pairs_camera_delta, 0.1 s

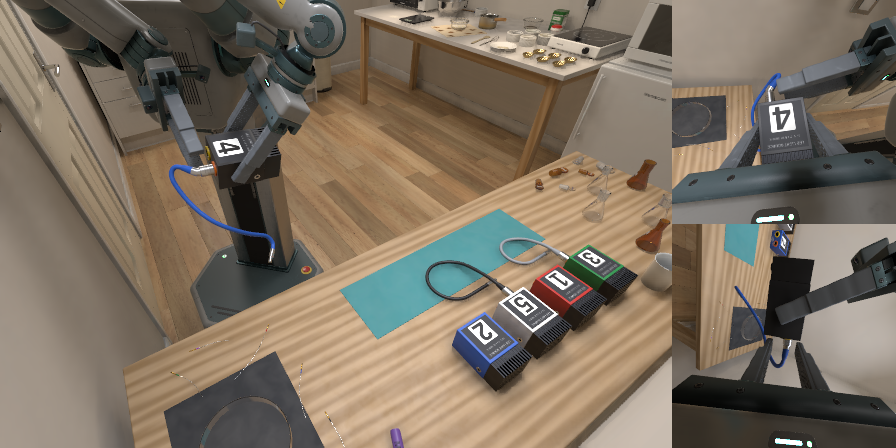R -239 -113 605, 47 84 -28, 27 -44 -86, 42. L -180 -115 624, -61 63 48, -44 -78 45, 75. Camera 672, -4 -74 -67

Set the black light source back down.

R: position x=-27 y=-2 z=+38 rotation rx=+0.0 ry=+0.0 rz=+0.1 | L: position x=+25 y=+14 z=-7 rotation rx=-0.4 ry=-3.1 rz=-4.0 grip=-10
